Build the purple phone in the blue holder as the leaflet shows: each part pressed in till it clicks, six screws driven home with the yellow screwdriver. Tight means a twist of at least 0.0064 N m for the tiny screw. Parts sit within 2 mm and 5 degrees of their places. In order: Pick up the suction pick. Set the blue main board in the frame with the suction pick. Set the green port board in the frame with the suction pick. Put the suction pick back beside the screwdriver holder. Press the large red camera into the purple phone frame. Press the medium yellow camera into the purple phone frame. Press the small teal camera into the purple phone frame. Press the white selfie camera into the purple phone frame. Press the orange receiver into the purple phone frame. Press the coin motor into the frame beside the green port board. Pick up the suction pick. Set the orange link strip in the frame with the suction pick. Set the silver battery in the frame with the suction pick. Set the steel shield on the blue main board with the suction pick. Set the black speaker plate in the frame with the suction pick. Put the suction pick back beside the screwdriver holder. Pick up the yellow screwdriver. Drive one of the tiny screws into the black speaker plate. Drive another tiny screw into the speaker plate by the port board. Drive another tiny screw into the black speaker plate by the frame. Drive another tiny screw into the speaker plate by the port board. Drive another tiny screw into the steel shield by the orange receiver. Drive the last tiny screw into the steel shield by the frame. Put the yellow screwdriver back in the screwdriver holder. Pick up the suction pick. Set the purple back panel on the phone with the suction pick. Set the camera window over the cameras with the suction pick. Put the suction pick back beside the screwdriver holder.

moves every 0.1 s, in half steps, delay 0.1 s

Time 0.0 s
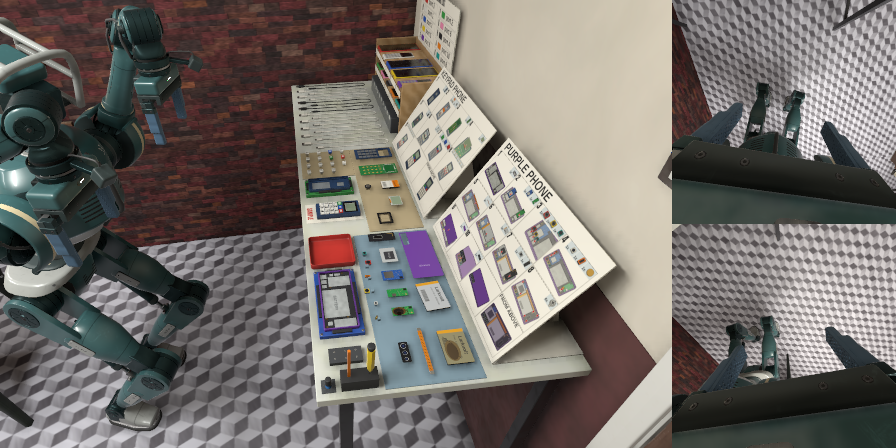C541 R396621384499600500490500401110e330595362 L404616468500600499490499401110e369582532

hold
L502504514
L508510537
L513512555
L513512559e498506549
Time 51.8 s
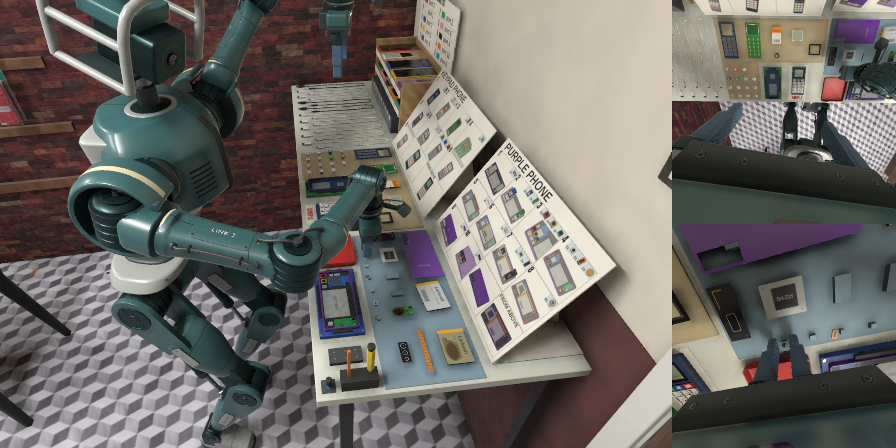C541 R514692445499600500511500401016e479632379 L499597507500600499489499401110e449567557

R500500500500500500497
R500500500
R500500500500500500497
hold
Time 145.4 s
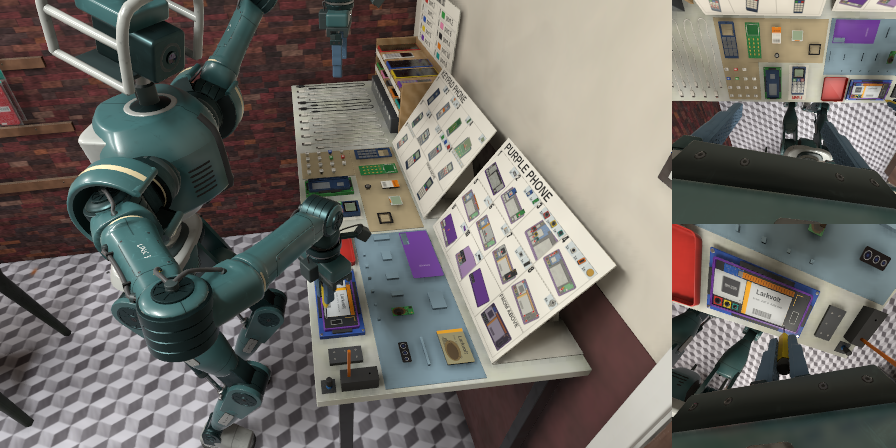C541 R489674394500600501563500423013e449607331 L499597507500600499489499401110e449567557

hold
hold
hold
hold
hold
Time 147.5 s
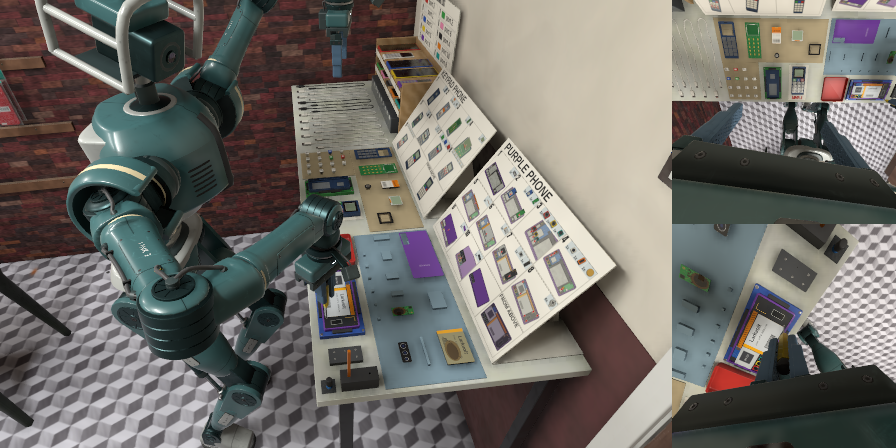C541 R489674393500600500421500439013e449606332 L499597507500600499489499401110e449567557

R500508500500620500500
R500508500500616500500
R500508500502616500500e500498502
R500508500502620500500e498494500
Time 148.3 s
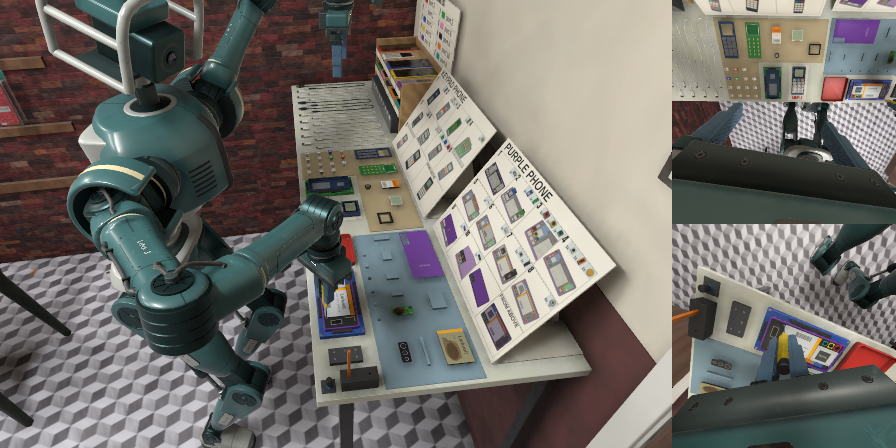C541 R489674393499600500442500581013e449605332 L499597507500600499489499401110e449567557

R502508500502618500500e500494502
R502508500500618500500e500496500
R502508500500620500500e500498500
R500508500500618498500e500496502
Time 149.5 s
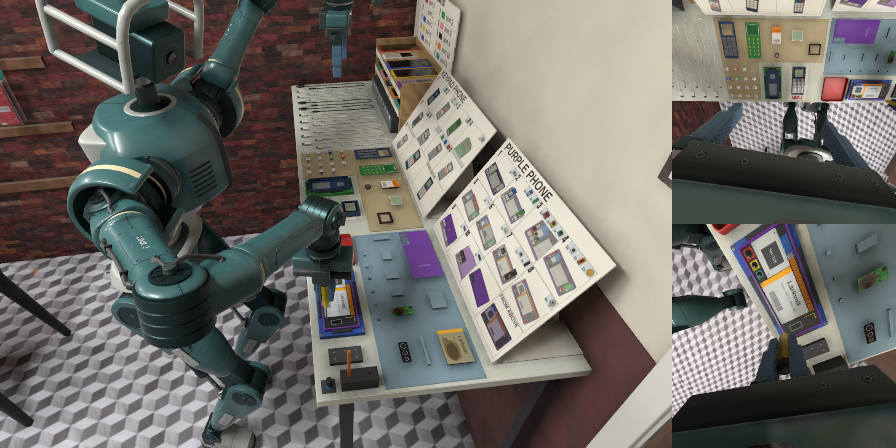C541 R489673394500600500599500488013e449602332 L499597507500600499489499401110e449567557

R500496500500412500500
R500498500500390500500
R500500500500386500500e500504498
R500500500500384500500
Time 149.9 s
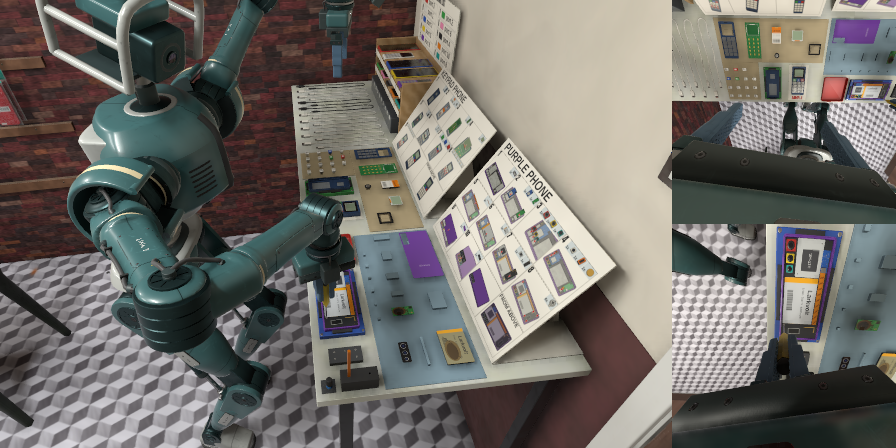C541 R489673394499600501582500557013e449603332 L499597506500600499489499401110e449567557

R500500500500384498500e500500500
R500500500500382498500
R500500500500384500500
R500502500500384500500
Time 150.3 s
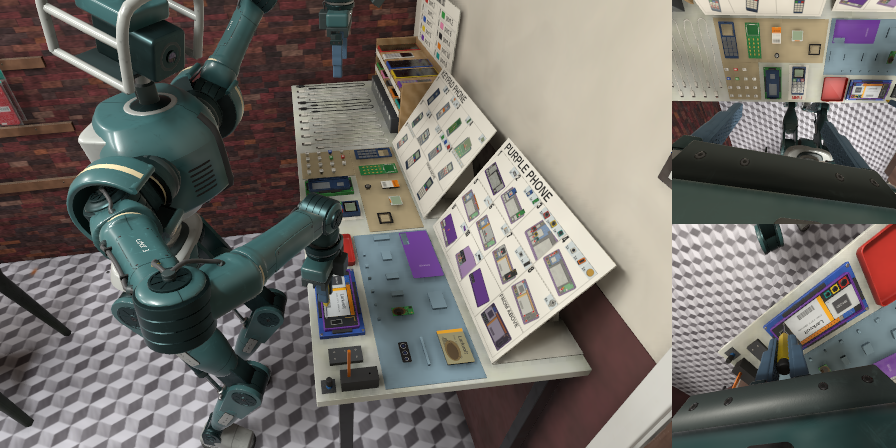C541 R489673394500600501511499599013e449604332 L499597507500600499489499401110e449566557

R500500500500384500500e500502500
R500500500500382500500
R500500500500384500500
R500500500500384500500e500502500
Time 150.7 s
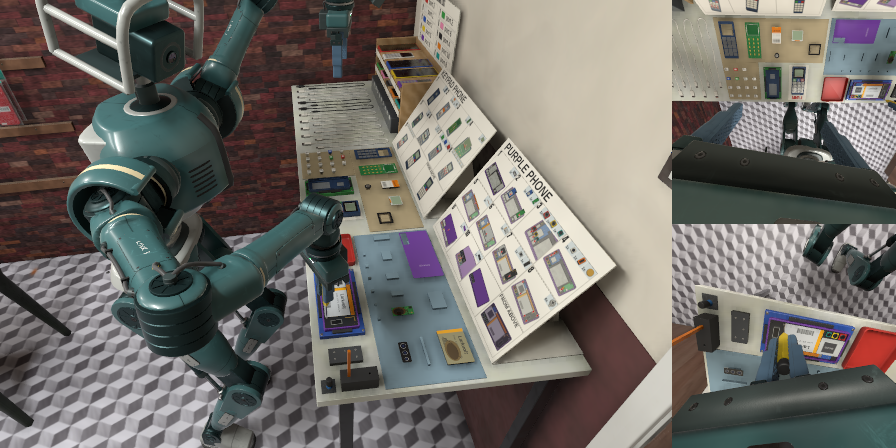C541 R489673394500600501432499574013e449605332 L499597507500600499489499401110e449567557

R500500500500384500500
R500500500500384500500
R500500500500384500500
R500500500500384500500e500500500
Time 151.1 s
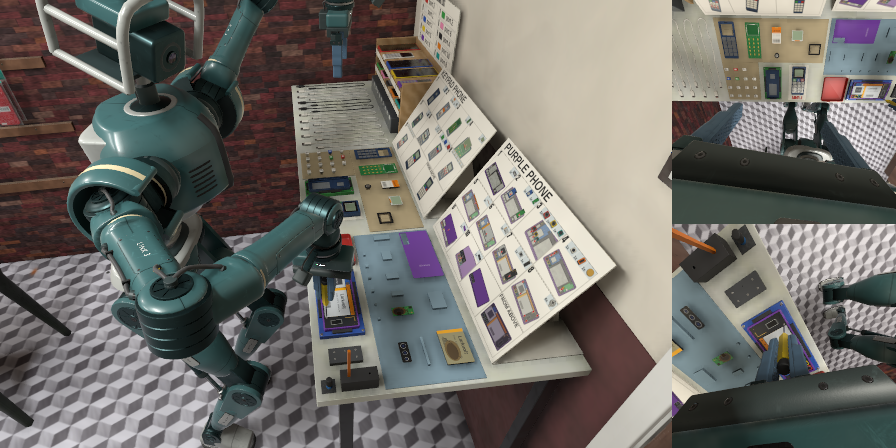C541 R489673394500600500400500497013e449606331 L499597507500600499489499401110e449567557

R500500500500384500500
R500500500500384500500
R500500498500384500500
R500500500500384500500e500498500
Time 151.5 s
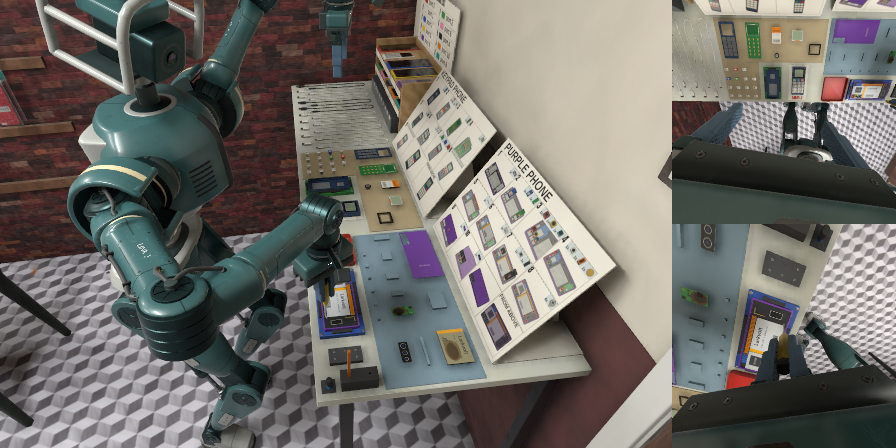C541 R489673393500600500436500423013e449607331 L499597507500600499489499401110e449567557

R500502500500384500500
R500502500500384500500
R500502500500382500500
R500502500500384500500e500504498
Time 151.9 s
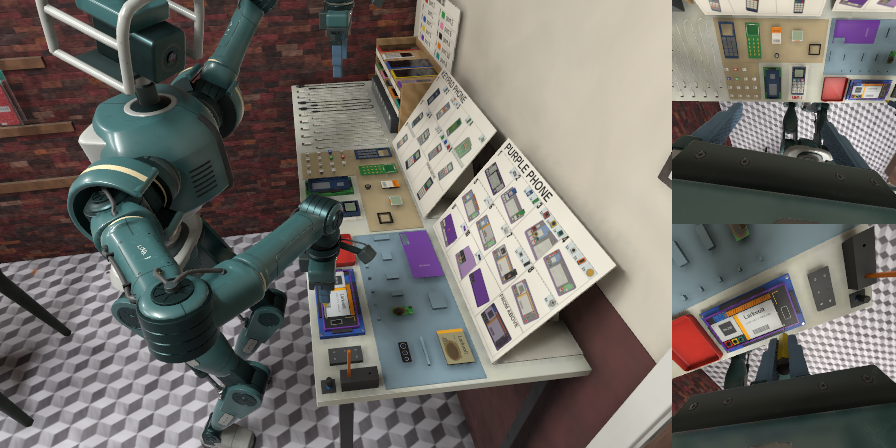C541 R489673393499600500516501401013e449608331 L499597507500600499489499401110e449567557

R500502500500392500500
R500504500500432500500
R500504500500472500500
R500506500
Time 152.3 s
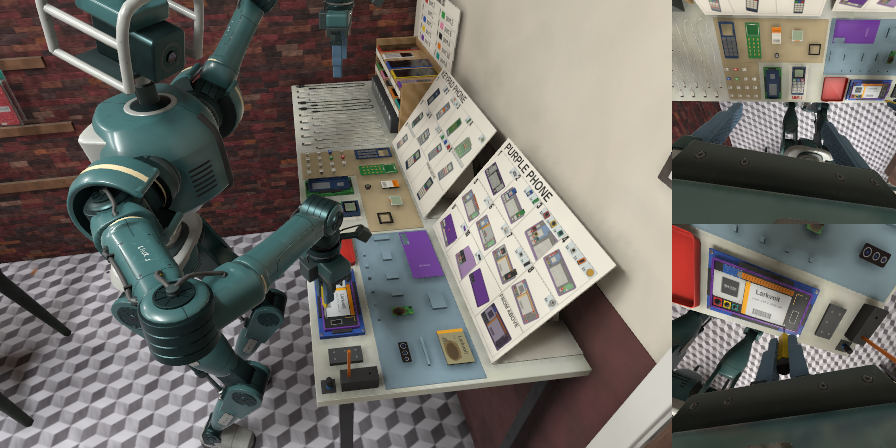C541 R489674393499600500563501423013e449609331 L499597507500600499489499401110e449567557

R500508500
hold
hold
hold
hold
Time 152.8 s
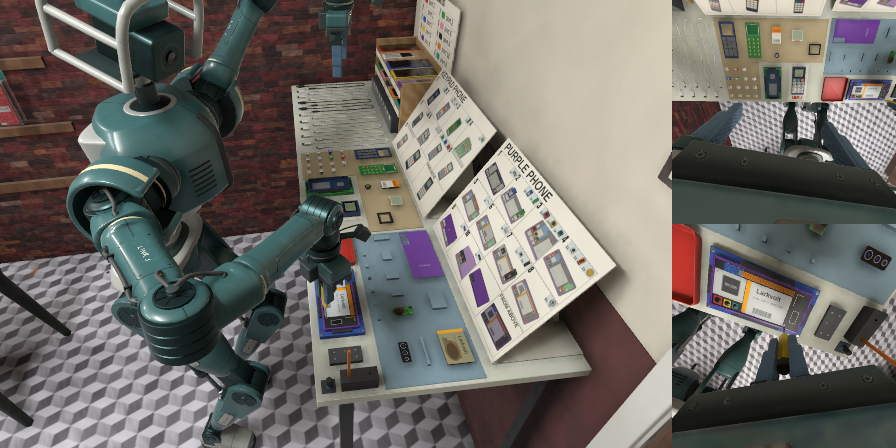C541 R489674393500600500564501423013e449609331 L499597507500600499489499401110e449567557

hold
hold
hold
hold
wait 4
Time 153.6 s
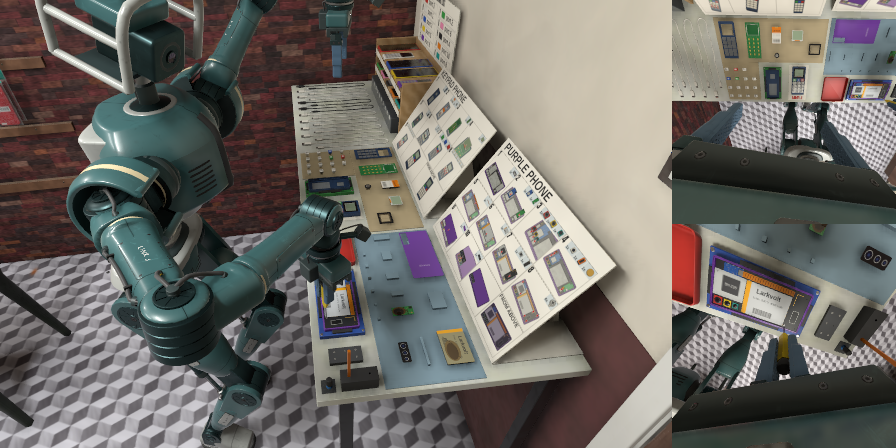C541 R489674393500600500564501423013e449609331 L499597507500600499489499401110e449567557

hold
hold
hold
hold
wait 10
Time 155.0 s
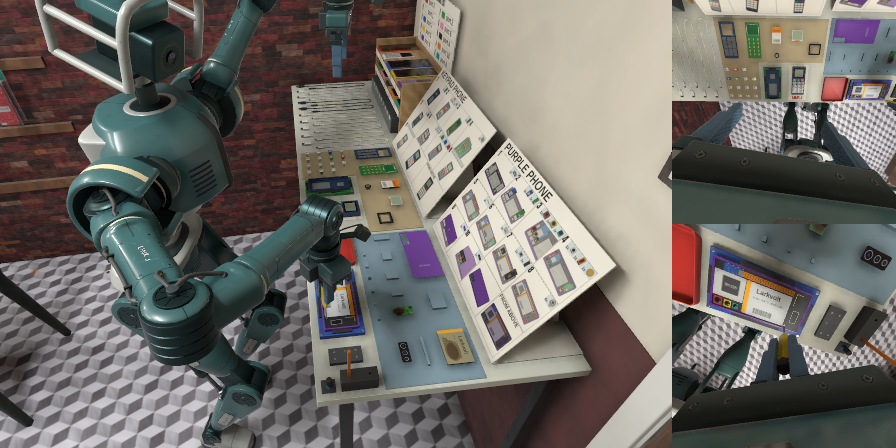C541 R489674393500600500564501423013e449609331 L499597507500600499489499401110e449567557

hold
hold
hold
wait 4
R500508500500548500500e500496500
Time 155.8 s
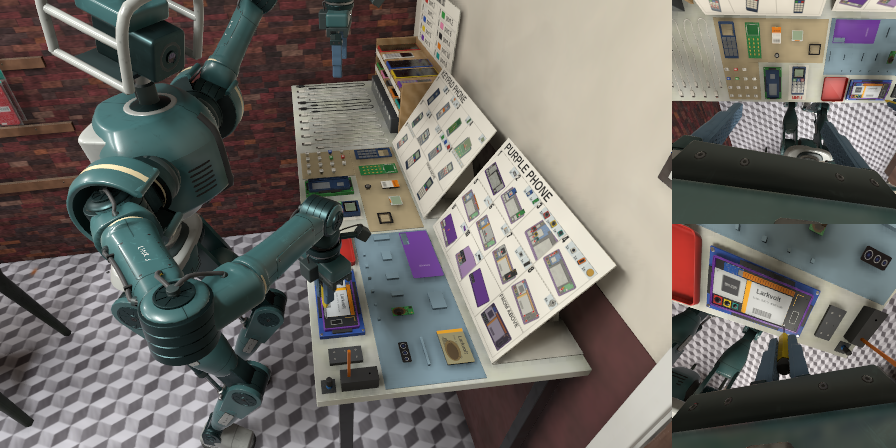C541 R489674393500600500564501423013e449609331 L499597507500600499489499401110e449567557

R500508500500596500500e500496500
R500508500500616500500e500498500
R500508498500616500500
R500508500500620500500
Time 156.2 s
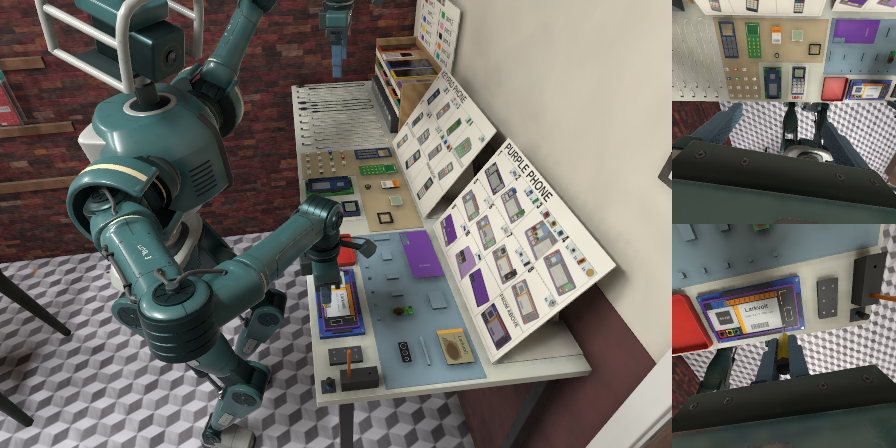C541 R489674393500600500494500400013e449608331 L499597507500600499489499401110e449567557

R500508500500618500500e500498500
R500508500500620500500e500496500
R500508498500618500500e500498500
R500508498500618500500e500498500
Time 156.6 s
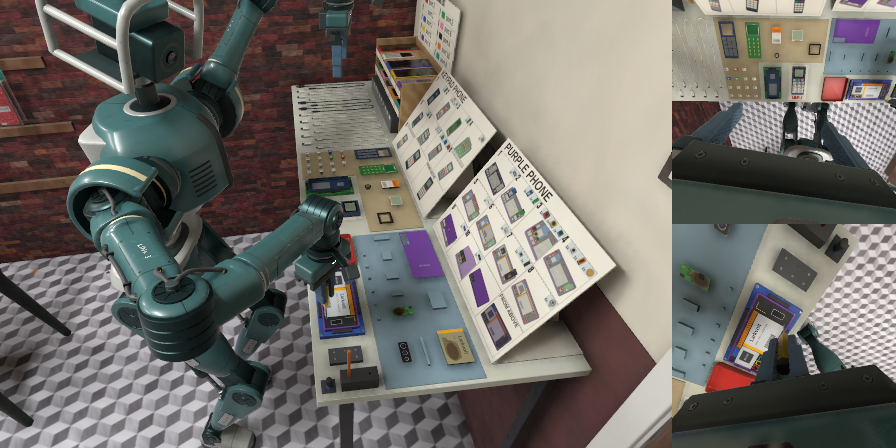C541 R489674393500600500420500440013e449607331 L499597507500600499489499401110e449567557

R500508500500618500500e500498500
R500508500500618500500
R500508500500620500500
R500508500502620500500e498498498
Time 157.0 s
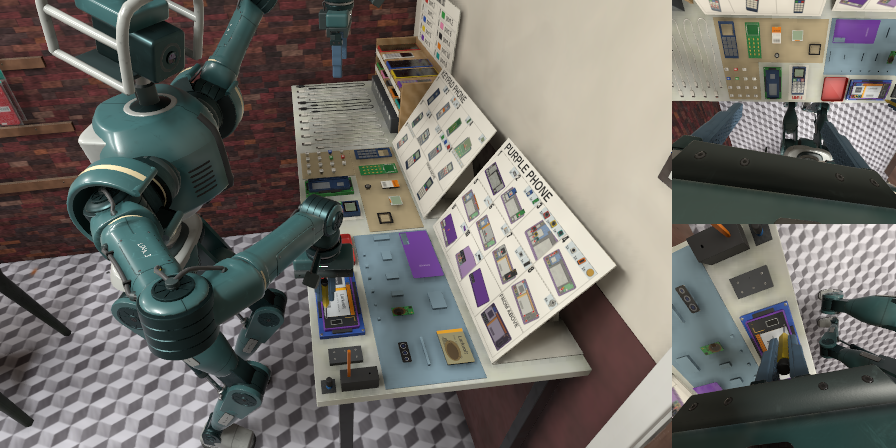C541 R489674393500600500400500509013e449607332 L499597507500600499489499401110e449567557

R500508500502618500500e498496498
R500508500500618500500e500498500
R500508500500618500500
R500508500500618500500
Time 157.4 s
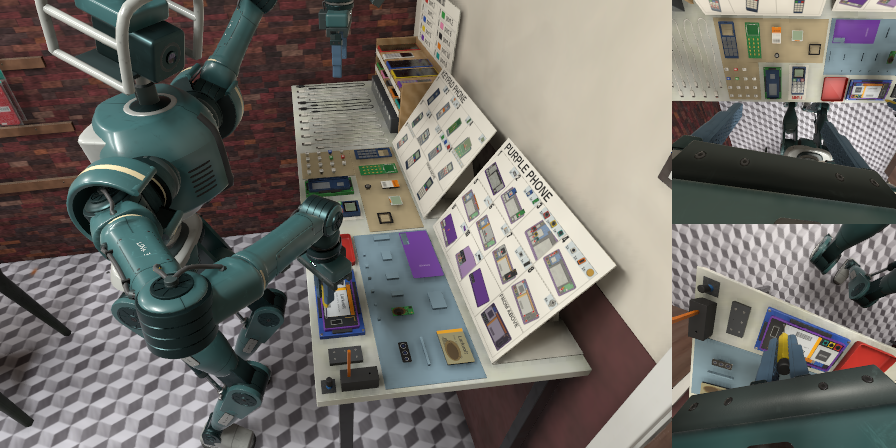C541 R489674393500600500451500587013e449606332 L499597507500600499489499401110e449567557

R500508500500618500500e500500498
R500508500502618500500e500494502
R500508500500618500500
R500508500500618500500
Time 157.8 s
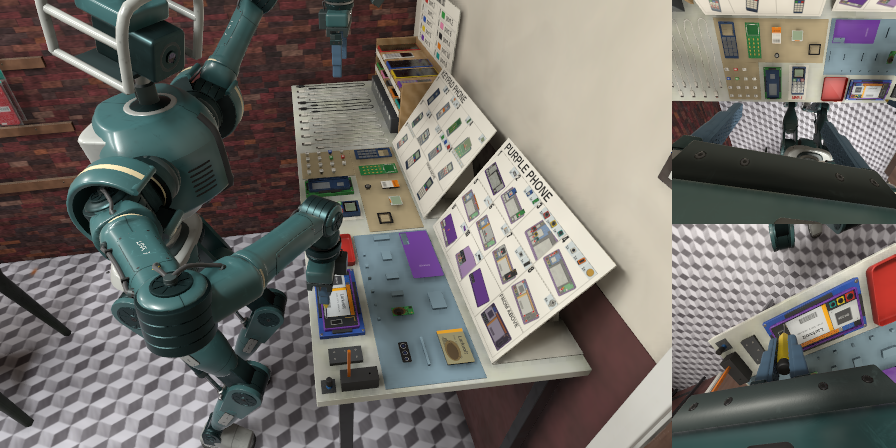C541 R489674393500600500534500594013e449605332 L499597507500600499489499401110e449567557

R500508500500618500500
R500508500500618500500e500496500
R500508500500618500500e503494504
R500508500500618500500e500496500
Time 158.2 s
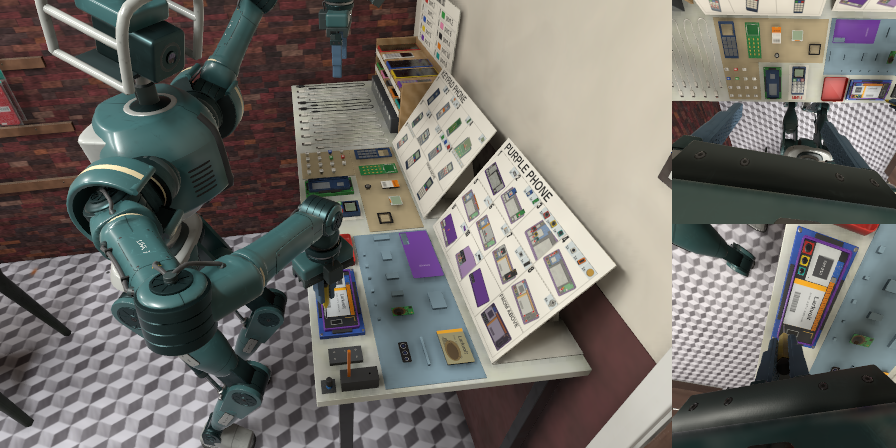C541 R489674393500600500588500547013e449605332 L499597507500600499489499401110e449567557

R500506500500610500500e500498500
R500502500500570500500
R502496500500520500500
R500494500500460500500
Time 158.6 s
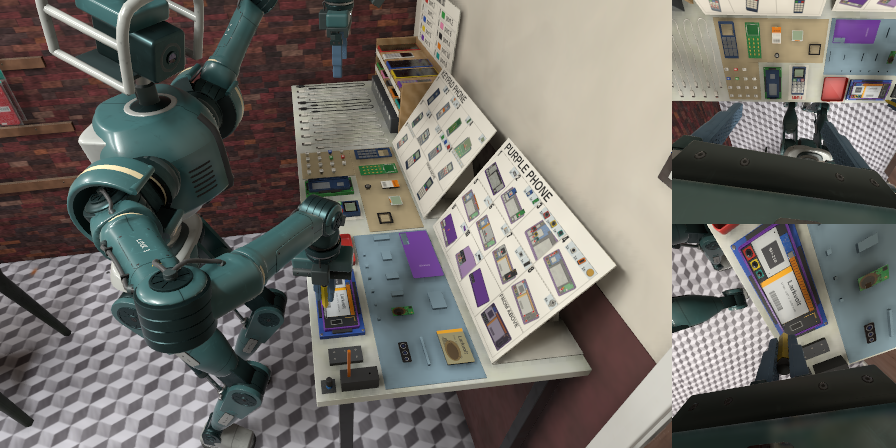C541 R489674393500600500599500488013e449604332 L499597507500600499489499401110e449567557

R500496500500412500500
R500500500500388500500e500500500
R500500500500386500500
R500498500500384500500
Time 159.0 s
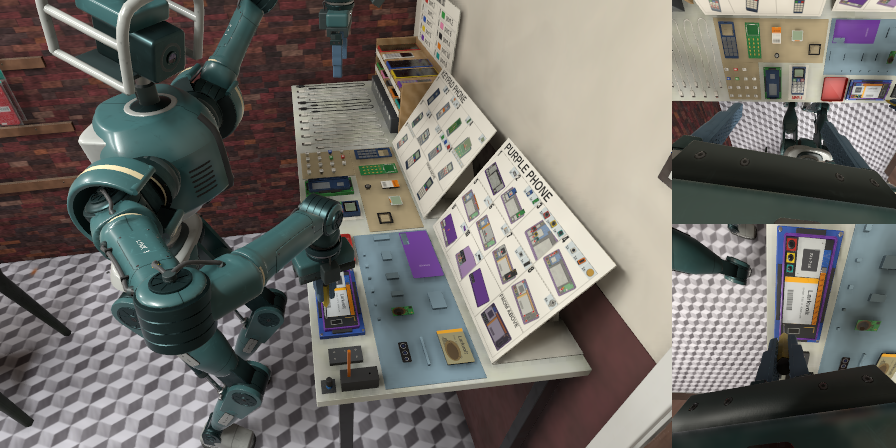C541 R489673393500600501582500557013e449604332 L499597506500600499489499401110e449567557

R500500500500382500500
R500500500500386500500e500504498
R500500500500384498500
R500500500500384498500
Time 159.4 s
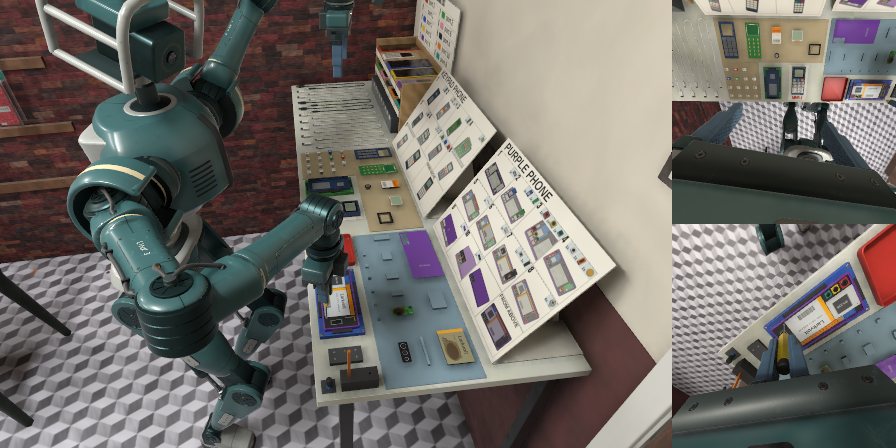C541 R489673393500600500522500598013e449605332 L499597506500600499489499401110e449567557

R500502500500382500500e500502500
R500500500500384500500
R500500500500386500500
R500500500500384500500
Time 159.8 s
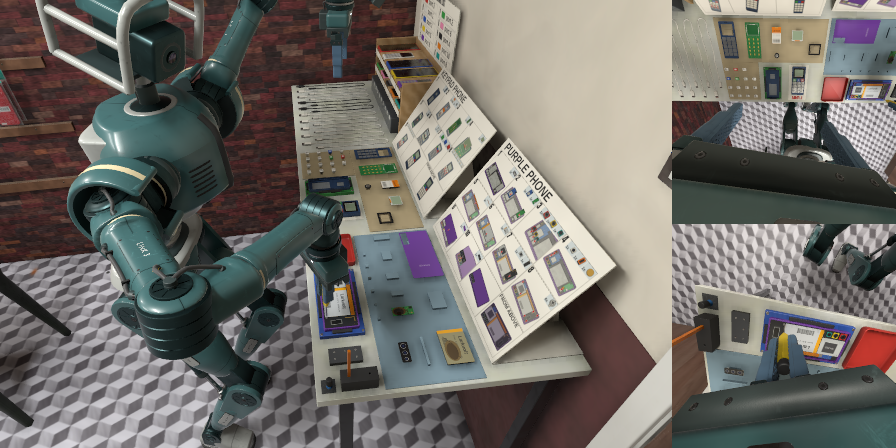C541 R489673394500600501433500574013e449606331 L499597507500600499489499401110e449567557

R500500500500382500500e500500500
R500500500500384500500
R500500500500386500500
R500500498500384500500
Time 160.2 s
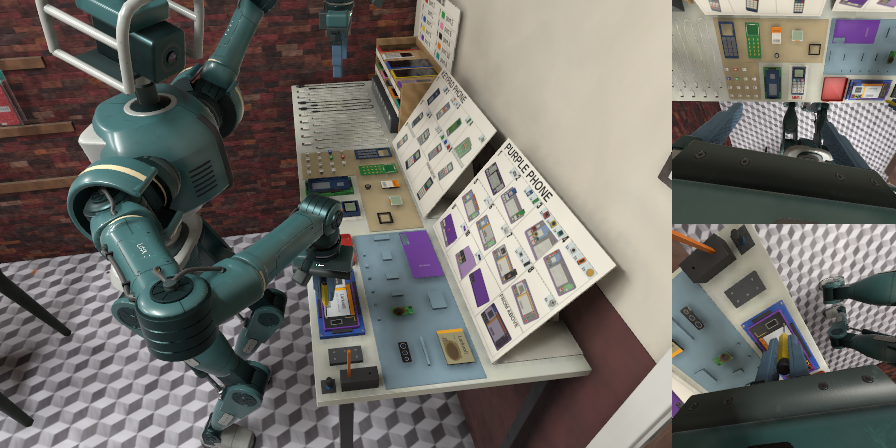C541 R489673393500600501400500498013e449607331 L499597507500600499489499401110e449567557

R500500500500384500500e500500500
R500500500500384500500
R500500500500384500500
R500502500500382500500e500504498
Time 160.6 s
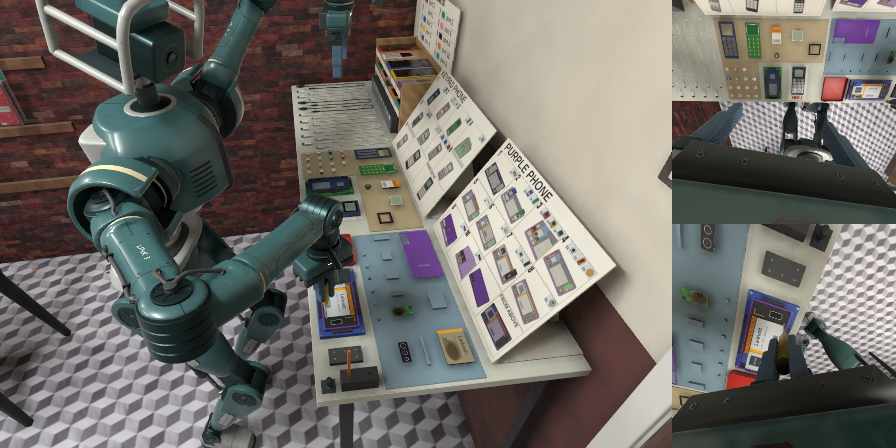C541 R489673393499600501436500423013e449608331 L499597507500600499489499401110e449567557

R500500500500384500500
R500500500500384500500
R500502500500384500500e500500500
R500504500500384500500
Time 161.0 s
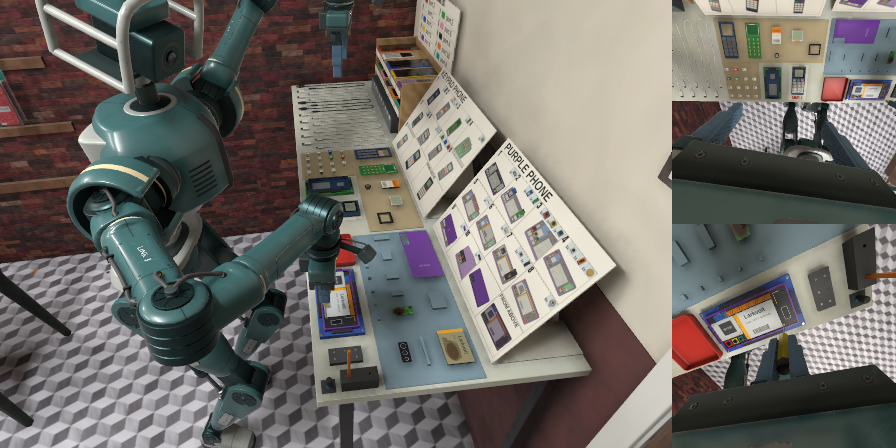C541 R489673393499600501516501401013e449609331 L499597507500600499489499401110e449567557

R500502500500392500500
R500504500500432500500
R500504500500474498500
R500506500
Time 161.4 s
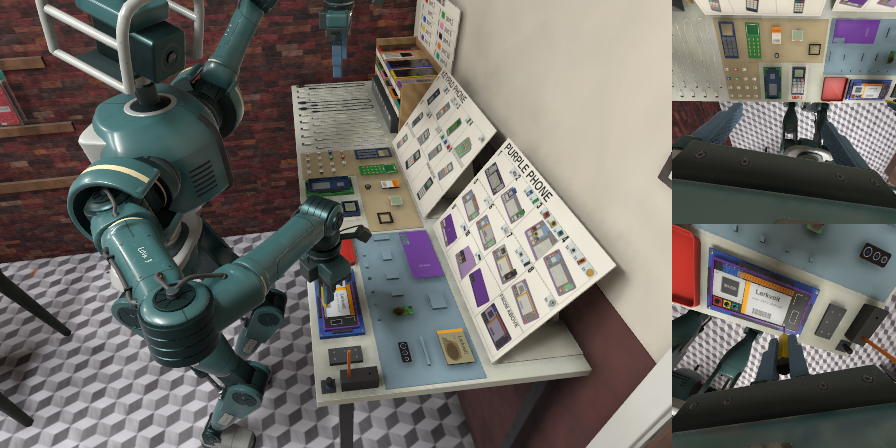C541 R489674393499600501563501422013e449609331 L499597507500600499489499401110e449567557

R500508500500500500500
hold
hold
hold
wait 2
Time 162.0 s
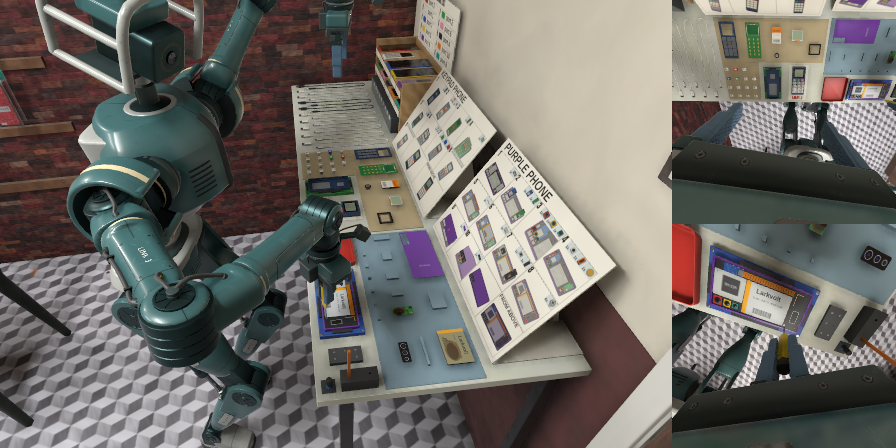C541 R489674393500600500564500423013e449610331 L499597507500600499489499401110e449567557

hold
hold
hold
hold
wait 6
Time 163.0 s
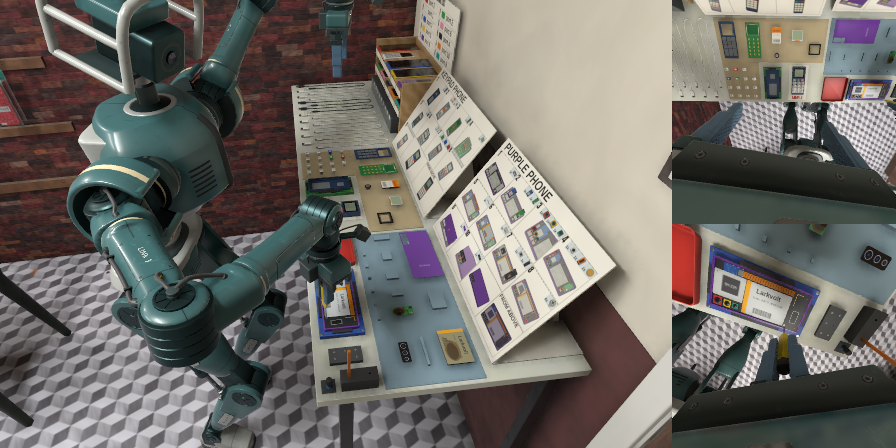C541 R489674393500600500564500423013e449610331 L499597507500600499489499401110e449567557

hold
hold
R500508500500508500500
R500508500500548500500
R500508500500592500500e500496500
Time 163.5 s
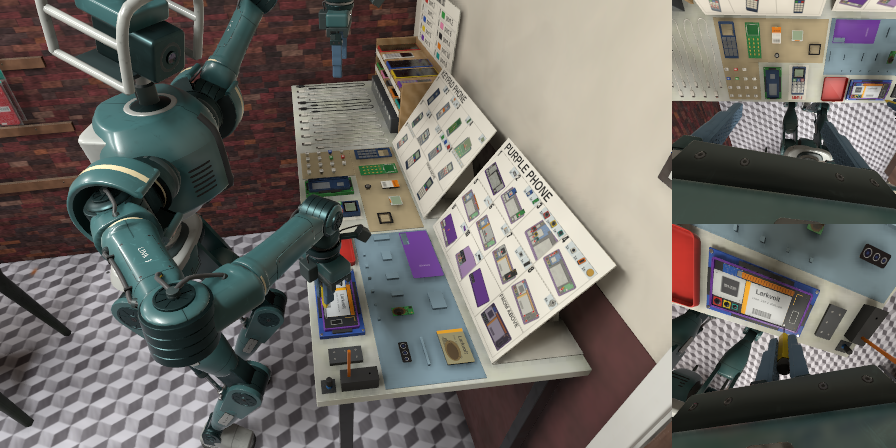C541 R489674393500600500559500419013e449610331 L499597507500600499489499401110e449567557

R500508500500612500500e500494500
R500508500500618500500e500496500
R500508500500620500500
R500508498500618500500
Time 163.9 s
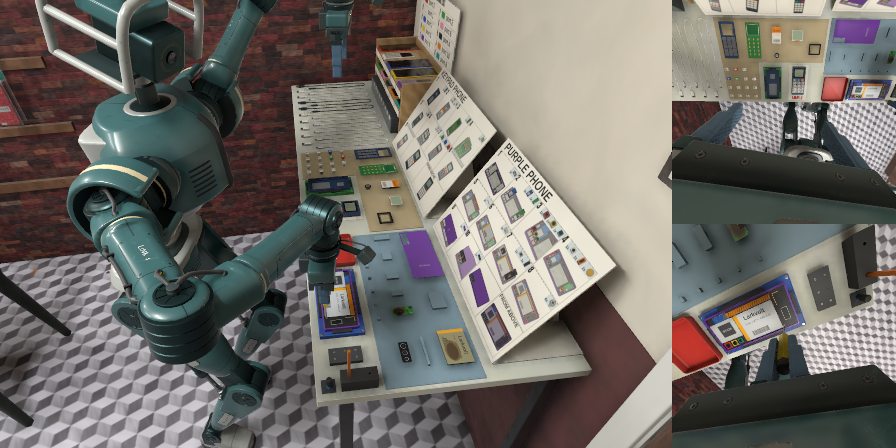C541 R489674394500600500473500404013e449608331 L499597507500600499489499401110e449567557

R500508498500618500500
R500508498502620500500e500500502
R500508498500618500500e500496500
R500508500500618500500e500496500
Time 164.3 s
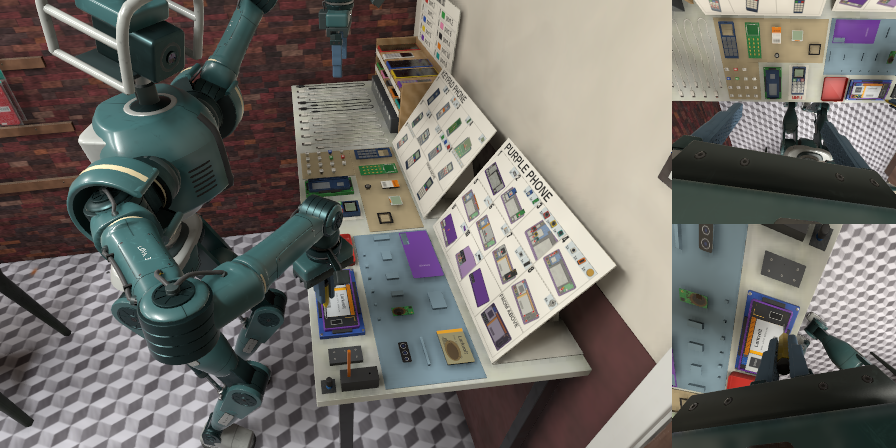C541 R489674393500600500415500448013e449608331 L499597507500600499489499401110e449567557

R500508500500620502500e500496500
R500508500500620500500
R500508500500620500500
R500508500500618500500
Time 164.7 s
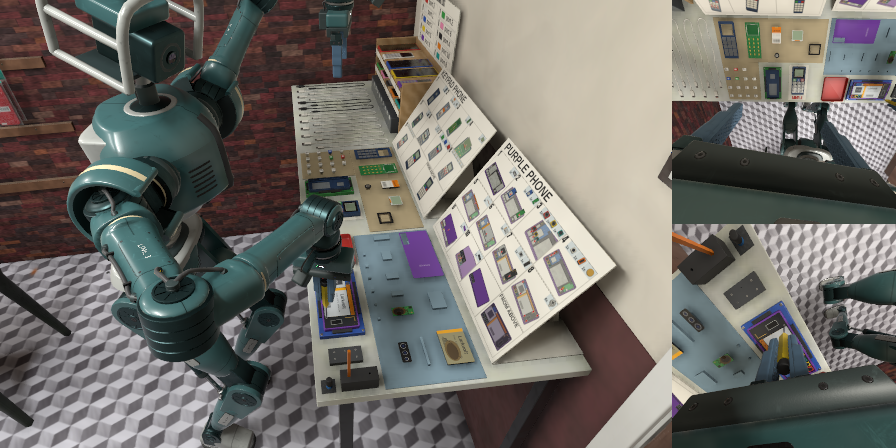C541 R489674393500600500408500540013e449607332 L499597507500600499489499401110e449567557

R500508500502618500500e498498498
R500508500502618500500e500496502
R500508500500618500500e500496500
R500508500500620500500
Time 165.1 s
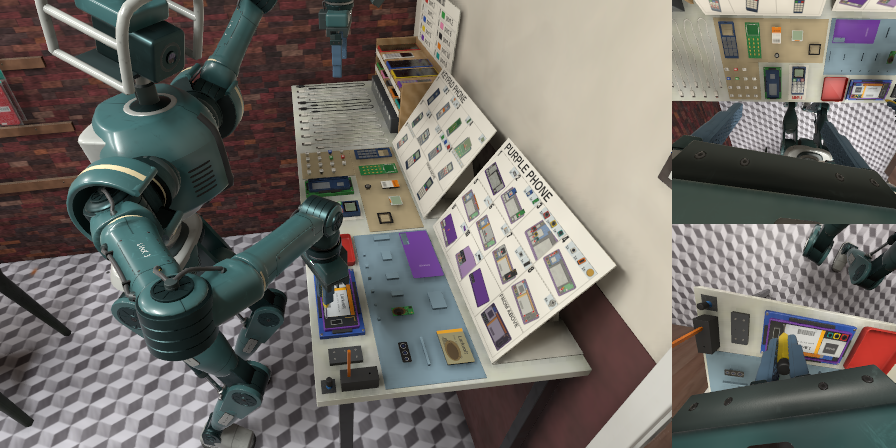C541 R489674393500600500470500595013e449606332 L499597507500600499489499401110e449567557

R500508500500620500500
R500508500502620500500
R500508500502620500500e500496502
R500508500500620500500
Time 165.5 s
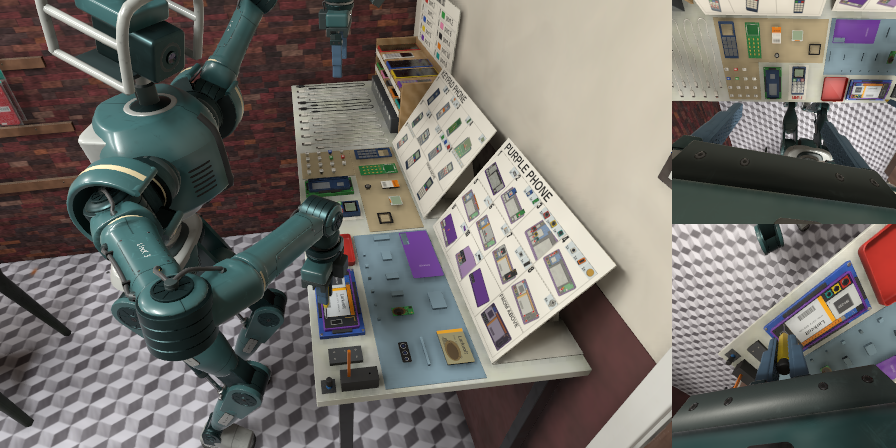C541 R489674393500600501543500590013e449607331 L499597507500600499489499401110e449567557

R500508500500618500500
R502508500500616500500
R502508500500618500500e502498502
R502506500500612500500e500494500
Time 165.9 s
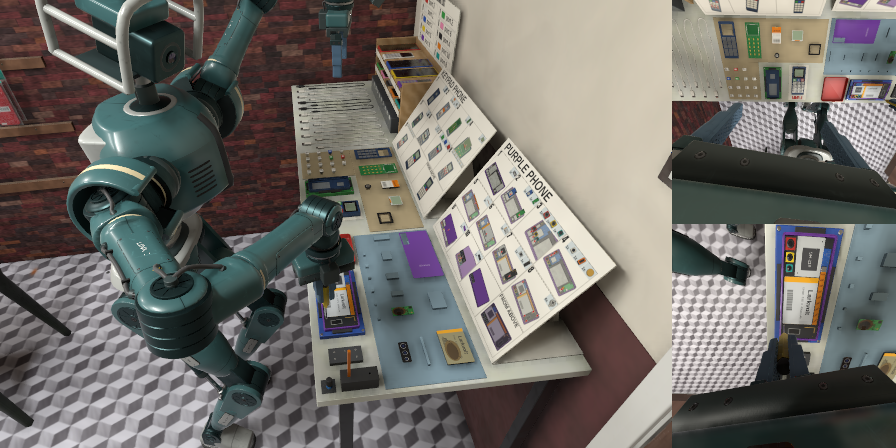C541 R489674393500600500596500527013e449606332 L499597507500600499489499401110e449567557

R500502500500570500500
R500496500500520500500
R500494500500460500500
R500496500500412500500
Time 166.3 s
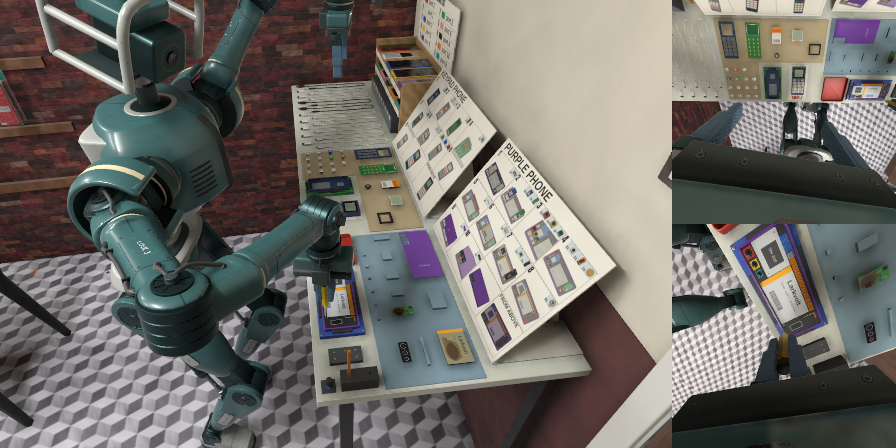C541 R489673393500600500600500499013e449605332 L499597507500600499489499401110e449567557

R500498500500390500500
R500500500500384500500e500500500
R500500500500382500500
R500500500500384500500
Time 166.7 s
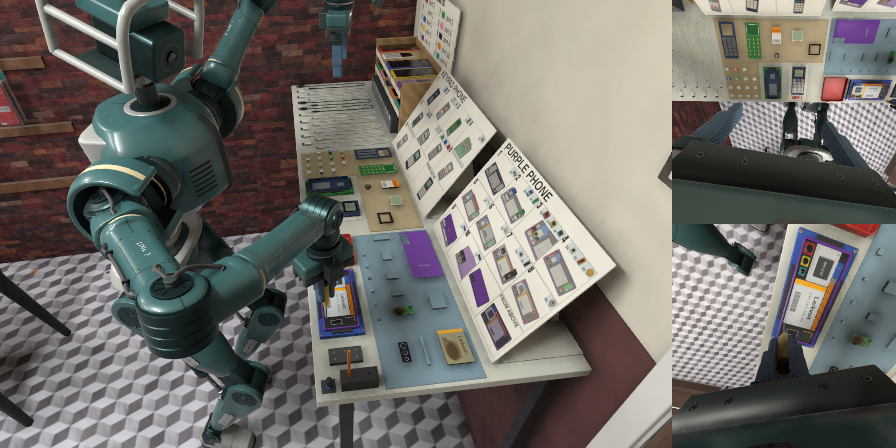C541 R489673393499600500575500566013e449606332 L499597506500600499489499401110e449567557

R500500500500384500500
R500500500502384500500e498502498
R500500500502384500500
R500500500500384498500
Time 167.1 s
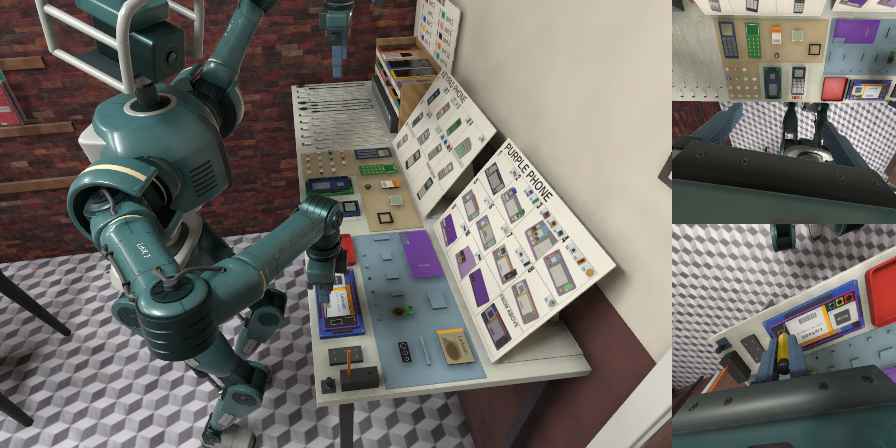C541 R489673393499600501490499600013e449607331 L499597507500600499489499401110e449567557

R500500500500382498500e500502500
R500500500500384500500
R500500500500384500500
R500502500500384500500
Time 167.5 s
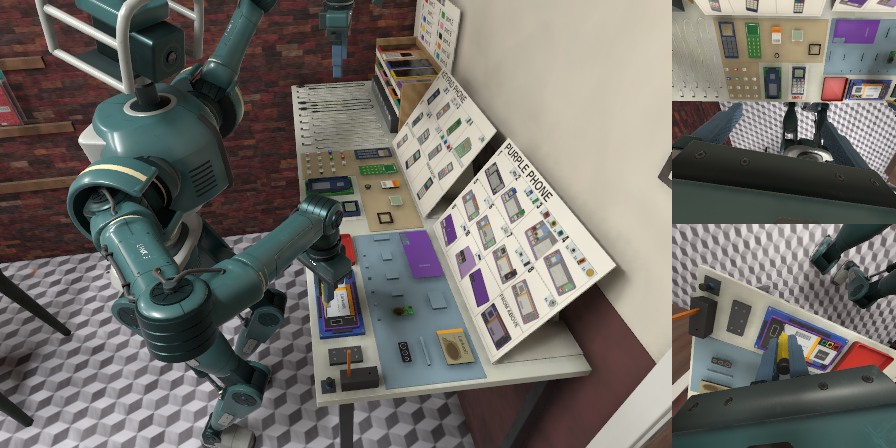C541 R489673393500600501418499558013e449608331 L499597507500600499489499401110e449567557

R500502500500382500500e500500500
R500500500500384500500
R500498500500384500500
R500500500500382500500
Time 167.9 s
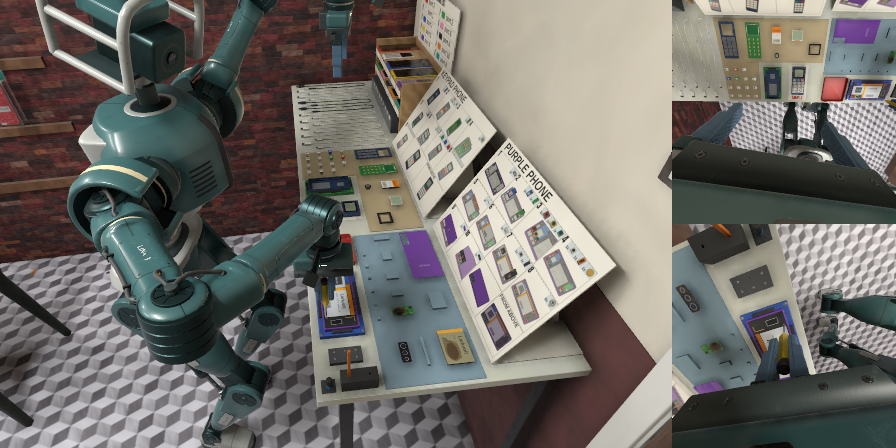C541 R489673393500600501401500487013e449608331 L499597507500600499489499401110e449567557

R500500500500384500500e500496500
R500500500500384500500
R500500500500382500500
R500500500500384500500
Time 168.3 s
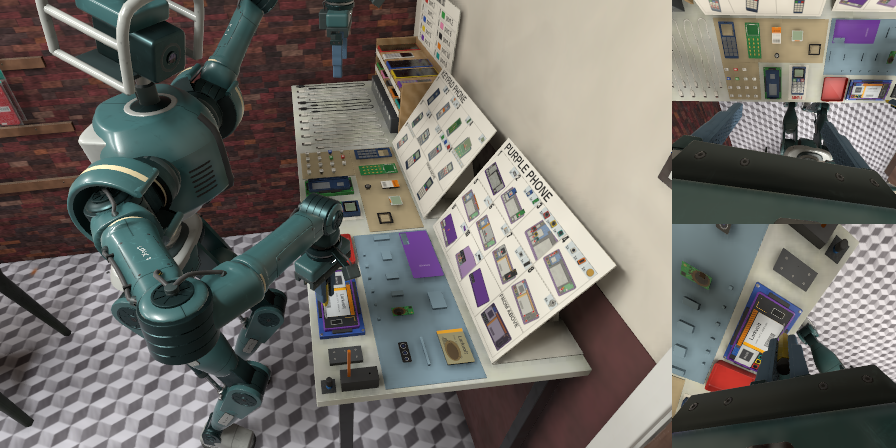C541 R489673394499600501445500416013e449608331 L499597507500600499489499401110e449567557

R500502500500386500500
R500502500500384500500e500498500
R500502500500384500500
R500502500500392498500
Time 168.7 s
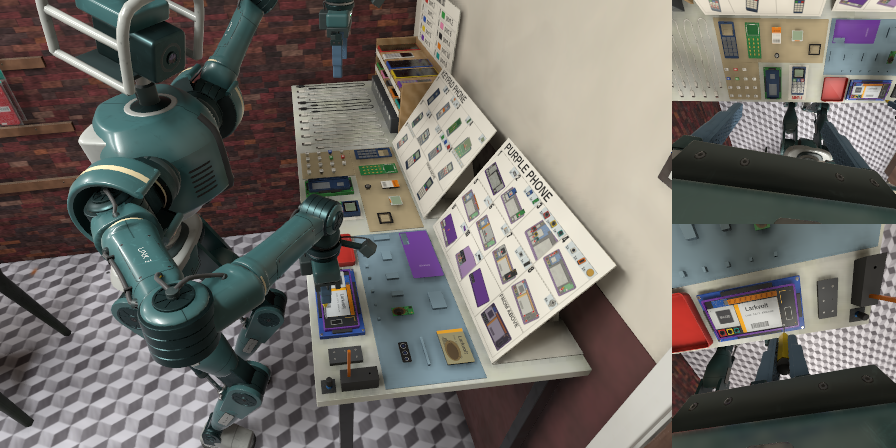C541 R489673393499600501527501404013e449609331 L499597507500600499489499401110e449567557

R500504500500432500500
R500504500500474500500
R500506500
R500508500
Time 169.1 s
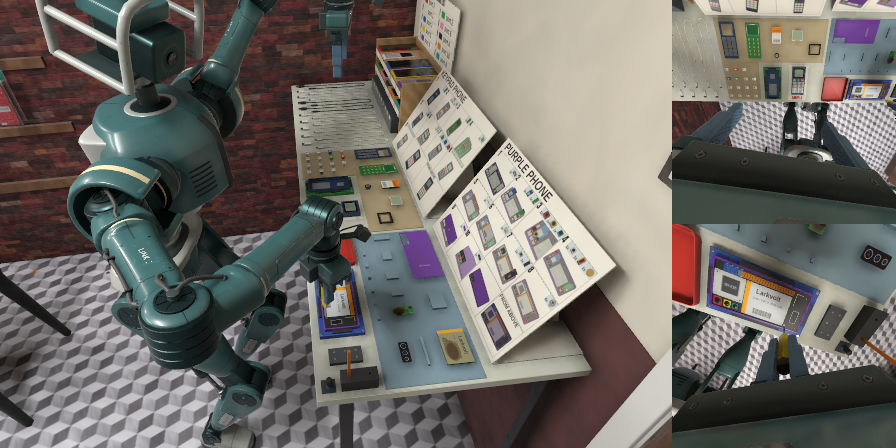C541 R489674393500600500563501423013e449610331 L499597507500600499489499401110e449567557

hold
hold
hold
hold
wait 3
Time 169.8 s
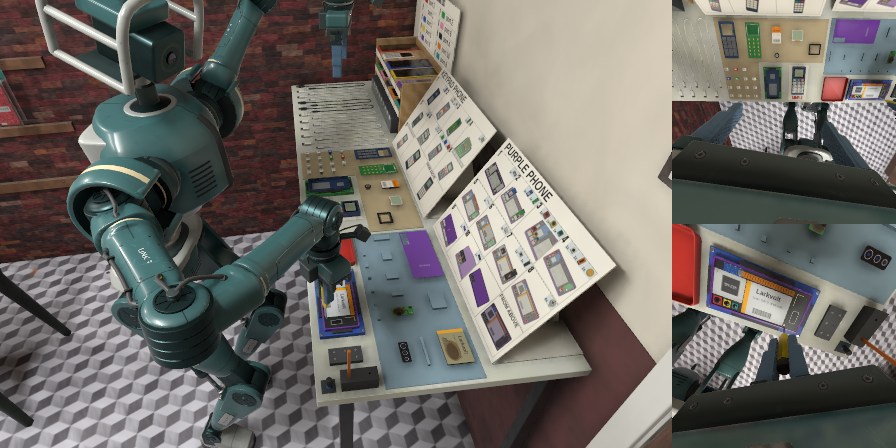C541 R489674393500600500563500423013e449610331 L499597507500600499489499401110e449567557

hold
hold
hold
hold
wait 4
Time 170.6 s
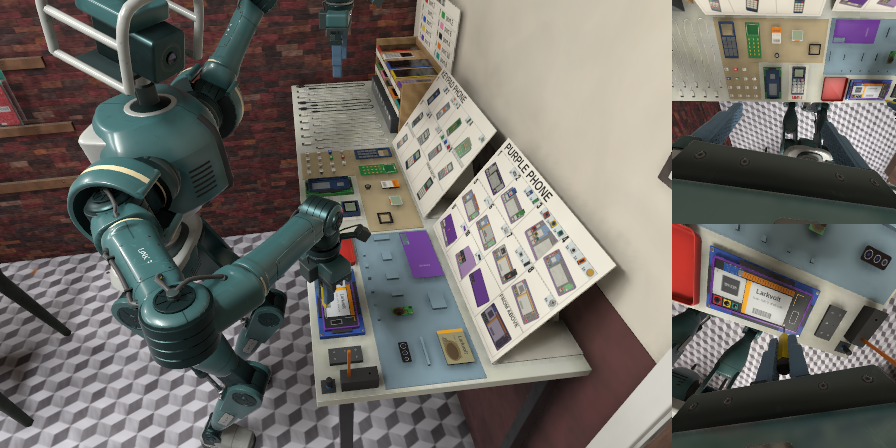C541 R489674393500600500563500423013e449610331 L499597507500600499489499401110e449567557

hold
hold
hold
hold
